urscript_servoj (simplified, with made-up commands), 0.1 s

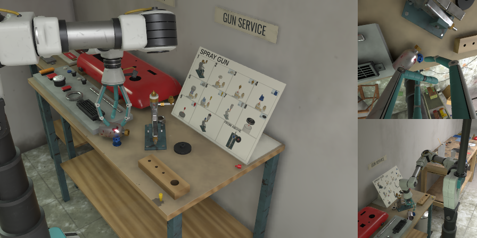R joints 90 27 -114 122 85 -79 -135, 393 -61 81, -13 -17 -98, -63 -75 21, 60, tips 0 51 157, 25 14 199, -25 14 199. Torso joints 472. Base. Camera -129 -1076 814, 53 65 -54, 78 -63 0
servoj([1.5637, 0.4649, -1.9886, 2.1292, 1.4862, -1.3748, -2.3488])
rq_move(168)
set_thumb([0.000, 0.051, 0.157])
set_index([0.025, 0.014, 0.199])
set_middle([-0.025, 0.014, 0.199])
set_torso([0.472])
set_base([0.000, 0.000, 0.0000])

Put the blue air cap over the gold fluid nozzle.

servoj([1.5507, 0.4639, -1.9986, 2.1245, 1.4689, -1.3668, -2.3472])
rq_move(165)
set_thumb([0.000, 0.053, 0.154])
